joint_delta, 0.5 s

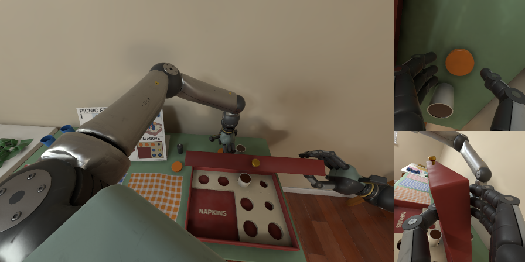R joints 42 55 -51 90 -38 67 106, 513 -135 283, -13 98 17, 89 4 46, 32, tips 0 -26 145, 23 24 147, 0 24 146, -23 25 147. L joints 96 20 -124 76 -61 13 16, 607 165 48, 0 1 -100, 67 75 0, 71, tips 0 45 145, 23 -45 147, 0 -44 146, -23 -45 147. Torso joints 773. Base. Head 32 46. Camera 124 41 681, 59 37 -72, 52 -85 0

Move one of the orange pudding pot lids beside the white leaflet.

R503500497498499502498498t500502499i500500500m500500500r500499499 L474484478472531499493501t500501500i500501500m500500501r500501500 B500500500 E499500
